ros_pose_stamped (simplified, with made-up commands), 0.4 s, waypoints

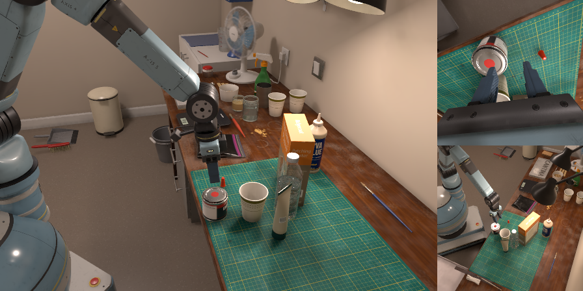R 428 -606 122, 7 -10 -99, 82 57 0, 45. Camera -202 -989 678, 73 43 -53, 50 -86 0
pose: {position: {x: 0.4280, y: -0.6063, z: 0.1220}, orientation: {x: 0.462, y: 0.885, z: -0.027, w: 0.052}}
gripper: {position: 0.0451}

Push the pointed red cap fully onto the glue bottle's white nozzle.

pose: {position: {x: 0.4739, y: -0.5791, z: 0.1174}, orientation: {x: 0.455, y: 0.869, z: -0.090, w: 0.173}}
